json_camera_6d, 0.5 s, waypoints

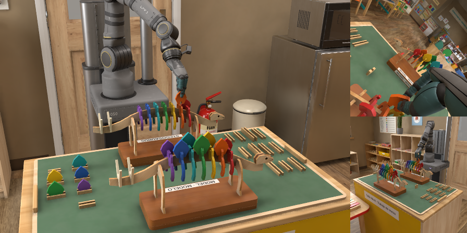R 19 -76 1264, 0 93 38, 33 36 -87, 0, tips 13 31 104, 14 45 106, 5 37 56. Base. Camera 653, 0 -92 -39
{"arm": {"position": [0.019, -0.076, 1.264], "rotation": [0.945, -0.121, 0.304, 0.327, 0.359, -0.874], "gripper": 0.000, "thumb": [0.013, 0.031, 0.104], "index": [0.014, 0.045, 0.106], "middle": [0.005, 0.037, 0.056]}, "base": [0.000, 0.000, 0.000]}

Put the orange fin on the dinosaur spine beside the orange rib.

{"arm": {"position": [0.020, -0.074, 1.265], "rotation": [0.945, -0.123, 0.303, 0.327, 0.361, -0.873], "gripper": 0.000, "thumb": [0.013, 0.036, 0.103], "index": [0.015, 0.040, 0.104], "middle": [0.005, 0.037, 0.056]}, "base": [0.000, 0.000, 0.000]}
